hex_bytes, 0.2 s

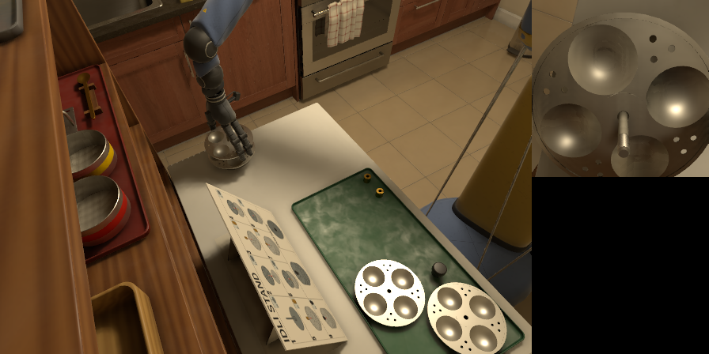R -224 824 811, 0 100 0, 67 1 -75, 152, tips 0 -91 174, 15 95 175, -15 95 175. Camera 912, -9 79 61, 99 11 0

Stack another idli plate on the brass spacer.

7F77FF89C80080080005E800800800800800800800800800
